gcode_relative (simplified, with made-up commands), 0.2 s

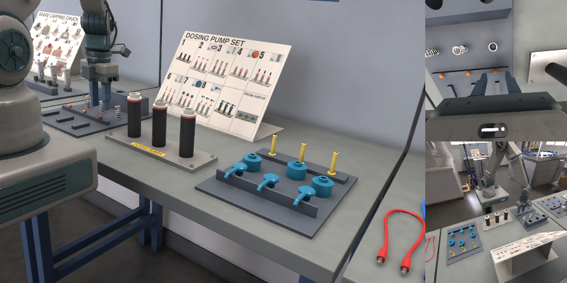R 429 193 57, -1 0 -100, -2 -100 0, 40. Base. Camera -199 -610 339, 78 51 -36, 57 -82 8

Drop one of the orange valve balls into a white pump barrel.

G91 G1 X-0.5 Y0.9 Z-17.4 A0.4 B-0.4 C0.5 S26.4
